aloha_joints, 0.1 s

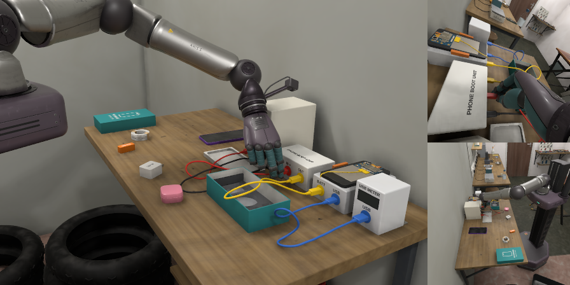R joints -15 88 -65 79 40 53 100, 502 -313 29, 13 -14 -98, -72 -69 1, 0, tips 10 48 123, 26 55 127, 7 55 128, -10 40 63, -21 39 57. Torso joints 791. Base. Camera -228 -730 408, 73 59 -35, 63 -78 0
[-0.258, 1.531, -1.139, 1.382, 0.700, 0.922, 1.746, 0.00, 0.010, 0.048, 0.123, 0.026, 0.055, 0.127, 0.007, 0.055, 0.128, -0.010, 0.040, 0.063, -0.021, 0.039, 0.057, 0.791, 0.000, 0.000, 0.000]

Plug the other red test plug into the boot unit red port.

[-0.254, 1.531, -1.143, 1.360, 0.699, 0.924, 1.748, 0.00, 0.023, 0.095, 0.089, 0.014, 0.022, 0.109, 0.003, 0.024, 0.106, -0.010, 0.040, 0.060, -0.020, 0.040, 0.055, 0.791, 0.000, 0.000, 0.000]
